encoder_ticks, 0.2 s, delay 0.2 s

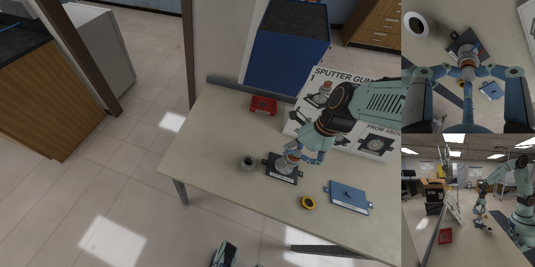R joints -14 15 106 -3 50 72, 433 108 133, 1 1 -100, 55 -83 0, 26, tips 0 -21 132, 19 11 132, -18 10 132. Torso joints 252. Base. Camera 34 249 638, 47 30 -83, 54 -84 0
1892,2214,3255,2019,2619,2864,26,0,-21,132,19,11,132,-18,10,132,252,0,0,2048

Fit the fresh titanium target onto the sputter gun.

1892,2219,3259,2019,2610,2864,11,0,-18,131,15,9,130,-14,8,130,252,0,0,2048
